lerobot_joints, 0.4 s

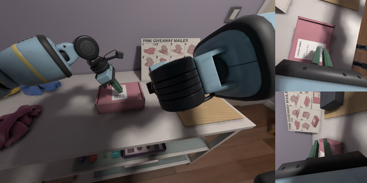R joints 158 30 -105 132 -118 96 1, 513 -140 188, 80 -22 -56, -60 -24 -76, 17. L joints 132 22 -86 81 107 -76 -31, 585 15 121, 3 -42 -91, -100 -1 -3, 9. Torso joints 284. Base. Head -9 40. Camera 235 -14 394, 76 -12 -64, -16 -99 0
{"right_j1.pos": 157.8, "right_j2.pos": 30.3, "right_j3.pos": -104.9, "right_j4.pos": 131.6, "right_j5.pos": -118.3, "right_j6.pos": 96.2, "right_j7.pos": 1.2, "right_grip.pos": 15, "left_j1.pos": 132.2, "left_j2.pos": 22.2, "left_j3.pos": -85.7, "left_j4.pos": 81.2, "left_j5.pos": 106.9, "left_j6.pos": -75.8, "left_j7.pos": -30.7, "left_grip.pos": 9, "t1.pos": 284.2, "forward.pos": 0.0, "left.pos": 0.0, "turn_left.pos": 0.0, "pan.pos": -9.2, "tilt.pos": 40.1}

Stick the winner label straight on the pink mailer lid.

{"right_j1.pos": 157.9, "right_j2.pos": 30.4, "right_j3.pos": -104.8, "right_j4.pos": 131.6, "right_j5.pos": -118.1, "right_j6.pos": 96.2, "right_j7.pos": 1.1, "right_grip.pos": 44, "left_j1.pos": 135.7, "left_j2.pos": 32.8, "left_j3.pos": -83.5, "left_j4.pos": 81.0, "left_j5.pos": 111.8, "left_j6.pos": -83.3, "left_j7.pos": -39.2, "left_grip.pos": 41, "t1.pos": 282.9, "forward.pos": 0.0, "left.pos": -0.1, "turn_left.pos": 0.0, "pan.pos": -9.1, "tilt.pos": 40.1}
